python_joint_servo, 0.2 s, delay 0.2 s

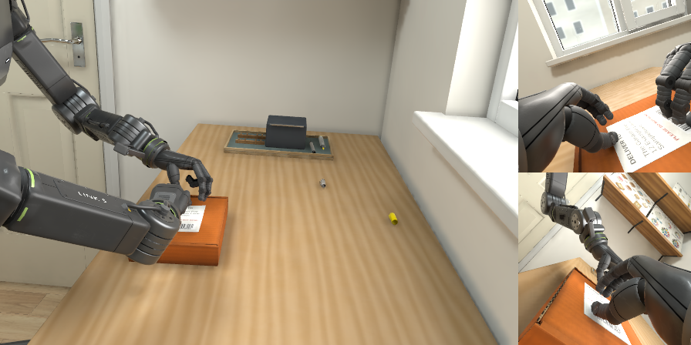R joints 19 69 -56 96 -12 47 58, 403 -219 55, 20 64 -74, 23 71 67, 15, tips 13 28 103, 20 55 106, 6 55 105, -8 34 56, -18 33 50. L joints 30 13 -69 98 -10 -40 74, 465 -149 56, 22 -56 -80, -86 27 -43, 17, tips 12 -25 104, 20 -54 105, 5 -54 105, -8 -34 56, -18 -33 50. Torso joints 700. Base. Camera 323 -1020 443, 28 89 -35, 96 -28 5
right.servo_j([0.332, 1.207, -0.969, 1.671, -0.217, 0.814, 1.017])
right.gripper.move(0.015)
right.move_thumb(0.013, 0.028, 0.103)
right.move_index(0.020, 0.055, 0.106)
right.move_middle(0.006, 0.055, 0.105)
right.move_ring(-0.008, 0.034, 0.056)
right.move_little(-0.018, 0.033, 0.050)
left.servo_j([0.523, 0.233, -1.198, 1.712, -0.169, -0.695, 1.292])
left.gripper.move(0.017)
left.move_thumb(0.012, -0.025, 0.104)
left.move_index(0.020, -0.054, 0.105)
left.move_middle(0.005, -0.054, 0.105)
left.move_ring(-0.008, -0.034, 0.056)
left.move_little(-0.018, -0.033, 0.050)
torso.move(0.700)
base.move(0.000, 0.000, 0.000)

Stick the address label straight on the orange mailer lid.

right.servo_j([0.429, 1.140, -0.983, 1.518, -0.270, 0.908, 1.092])
right.gripper.move(0.021)
right.move_thumb(0.012, 0.022, 0.105)
right.move_ring(-0.008, 0.034, 0.055)
left.servo_j([0.521, 0.232, -1.198, 1.695, -0.176, -0.683, 1.292])
left.gripper.move(0.027)
left.move_thumb(0.002, -0.015, 0.104)
left.move_middle(0.005, -0.055, 0.105)
